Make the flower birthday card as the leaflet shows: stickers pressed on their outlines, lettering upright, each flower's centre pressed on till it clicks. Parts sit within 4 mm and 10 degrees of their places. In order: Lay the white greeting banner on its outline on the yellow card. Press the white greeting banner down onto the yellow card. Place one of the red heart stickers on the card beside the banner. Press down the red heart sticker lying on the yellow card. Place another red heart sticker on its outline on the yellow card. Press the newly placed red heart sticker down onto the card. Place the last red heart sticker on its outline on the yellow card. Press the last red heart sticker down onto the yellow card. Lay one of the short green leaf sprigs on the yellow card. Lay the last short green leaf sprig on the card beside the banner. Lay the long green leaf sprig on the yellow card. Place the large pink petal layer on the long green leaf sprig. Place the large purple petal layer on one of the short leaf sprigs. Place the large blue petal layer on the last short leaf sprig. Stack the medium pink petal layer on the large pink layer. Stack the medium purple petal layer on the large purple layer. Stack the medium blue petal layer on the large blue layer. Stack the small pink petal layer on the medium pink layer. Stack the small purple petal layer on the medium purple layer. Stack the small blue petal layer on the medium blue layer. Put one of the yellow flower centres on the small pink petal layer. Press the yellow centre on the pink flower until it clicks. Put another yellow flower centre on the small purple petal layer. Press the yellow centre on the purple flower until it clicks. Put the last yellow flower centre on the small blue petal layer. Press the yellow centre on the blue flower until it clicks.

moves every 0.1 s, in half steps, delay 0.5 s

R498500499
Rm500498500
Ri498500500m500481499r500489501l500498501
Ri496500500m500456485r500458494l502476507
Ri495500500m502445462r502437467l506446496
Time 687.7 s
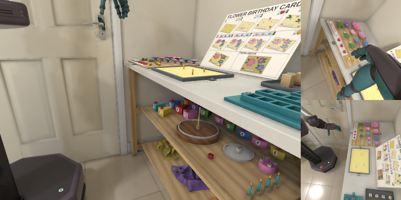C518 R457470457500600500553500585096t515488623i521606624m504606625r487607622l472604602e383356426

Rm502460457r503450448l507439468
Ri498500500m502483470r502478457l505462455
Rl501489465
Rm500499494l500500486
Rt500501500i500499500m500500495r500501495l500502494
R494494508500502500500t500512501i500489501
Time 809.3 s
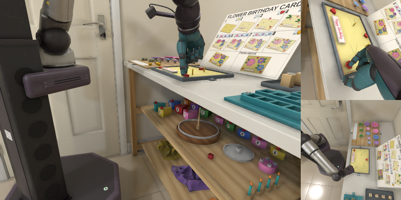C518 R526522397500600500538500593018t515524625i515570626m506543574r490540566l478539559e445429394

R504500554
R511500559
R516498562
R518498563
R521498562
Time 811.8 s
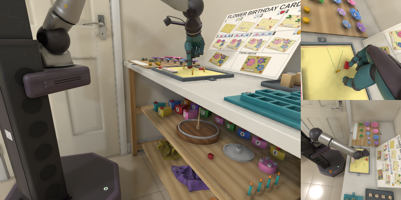C518 R543522454500600500537500593018t515524625i515570626m506543574r490540566l478539559e458430415

hold
hold
hold
hold
hold
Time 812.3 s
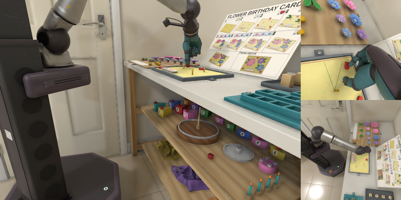C518 R543522463500600500537500593018t515524625i515570626m506543574r490540566l478539559e459430419

R498500499501500498500t500502500i500498500
R497502501511500494500t500506500i500494500
R497504501524500491500
R499506502532500488500t500506500i500494500
R502506505534500487500t500503499i500496499
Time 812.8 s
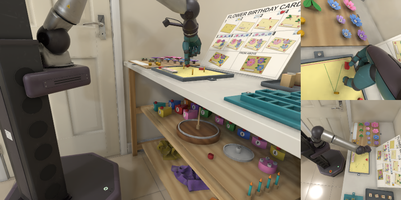C518 R543522464500600500537500593018t515524625i515570626m506543574r490540566l478539559e459430419

R502508510534500487500t501506498i501493498m500500497r500501498l501500498
R503506512534500487500t500502499i500497499m500501500r500501500l501500500
R504504515524502491500t500504499i501495499m500500498r500500498l500500499
R505500518513502495500m500500497r500500497l500500498
R505498519
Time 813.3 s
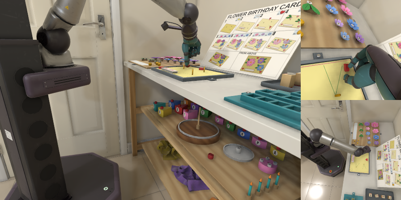C518 R543523465506599516536483592007t515531624i515563626m506543574r490540566l478539559e459432411

R505500518m500500497r500500497l501500498
R505500513t500496502i499505502m500500502r500500502l500500502
R502500510r500501503l500500502
Ri499504501r500501503
R499498502m500500502r500500502l500500502
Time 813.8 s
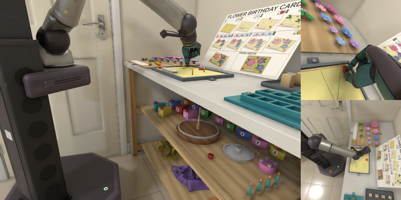C518 R544524469512594531535467587000t515536623i517556624m506544570r490540562l479540557e461438403

R499500502m500500502
hold
hold
R499500497498500499500
R500500496496500500500
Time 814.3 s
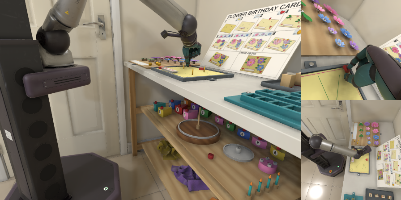C518 R545524471512594531535467587005t515533625i516561625m506543573r490541565l478540558e462438404

R500502496495500502500t499499499
R499502497495500502500
R498502504t499498500
R499500508
R500500509t499498501
